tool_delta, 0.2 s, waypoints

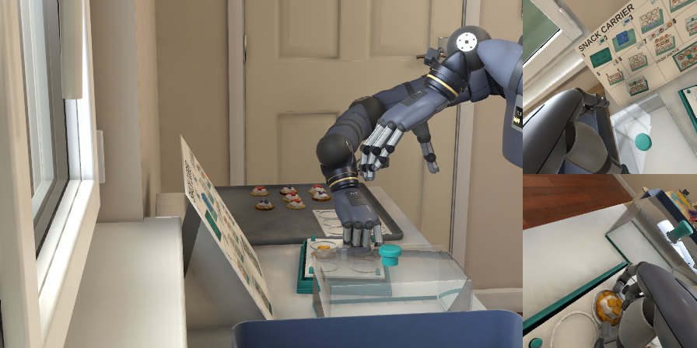R 199 600 1613, 0 100 0, 39 0 -92, 28, tips 15 17 107, 16 76 107, 6 45 64, -10 42 58, -22 41 52. L 226 359 1381, 0 100 0, 97 0 22, 96, tips 15 12 123, 21 -106 124, 4 -106 125, -13 -107 122, -28 -104 102. Base. Camera 1411, 0 26 97, 100 0 0

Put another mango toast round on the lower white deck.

R500501498500500500508t500493505i498507506m500500502r500499502l501499501 L500500501 B500500500
